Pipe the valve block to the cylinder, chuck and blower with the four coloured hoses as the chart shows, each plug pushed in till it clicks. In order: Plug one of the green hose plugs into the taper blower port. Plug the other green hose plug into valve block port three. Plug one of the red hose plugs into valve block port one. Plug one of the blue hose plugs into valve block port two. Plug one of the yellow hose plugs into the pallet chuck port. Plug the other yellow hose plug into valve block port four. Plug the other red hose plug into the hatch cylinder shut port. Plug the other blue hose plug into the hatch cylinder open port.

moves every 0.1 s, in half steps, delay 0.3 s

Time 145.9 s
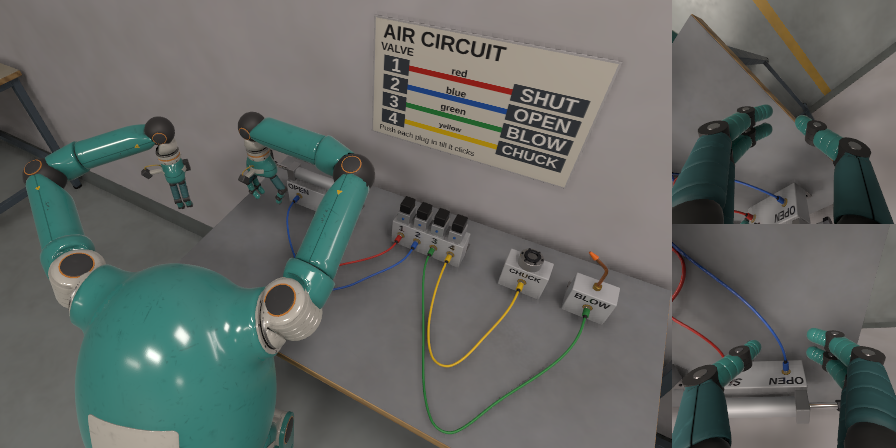C547 R445716482502600501414501551050t500466645i512533646m488533647e504662438 L383720485500600500474500597025t500521645i512480647m488480646e314674460

hold
hold
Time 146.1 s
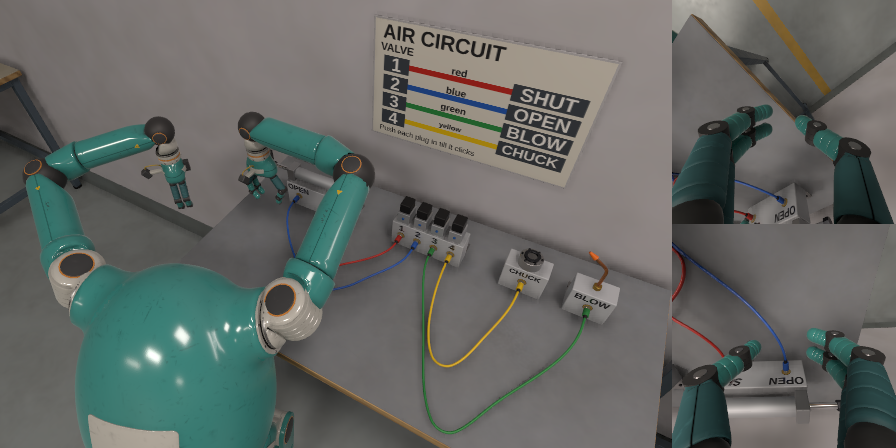C547 R445716482502600501414501551050t500466645i512533646m488533647e504662438 L383720485500600500474500597025t500521645i512480647m488480646e314674460

done
